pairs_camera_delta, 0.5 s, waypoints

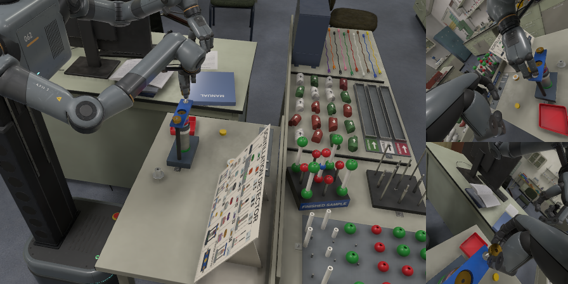R -98 -182 1293, -1 75 66, -15 -65 74, 22, tips 17 26 123, 25 64 125, 6 63 124, -13 42 57. L -50 -329 1362, -1 76 65, -63 -51 58, 11, tips 17 -27 107, 26 -65 109, 6 -44 75, -13 -40 66. Base. Camera 958, 2 -75 -66

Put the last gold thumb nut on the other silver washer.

R: position x=-1 y=+9 z=+7 rotation rx=-0.3 ry=-0.5 rz=+1.4 grip=-15 thumb thumb_x=+1 thumb_y=+12 thumb_z=-3 index index_x=-1 index_y=-7 index_z=-2 middle middle_x=+0 middle_y=-6 middle_z=-2 ring ring_x=+0 ring_y=-1 ring_z=+0 | L: position x=+0 y=+0 z=+0 grip=+1 thumb thumb_x=+0 thumb_y=+1 thumb_z=+0 index index_x=+0 index_y=+0 index_z=+0 middle middle_x=+0 middle_y=+0 middle_z=-1 ring ring_x=+0 ring_y=+0 ring_z=+0 | base forward=+0 left=+0 turn_left=+0.0
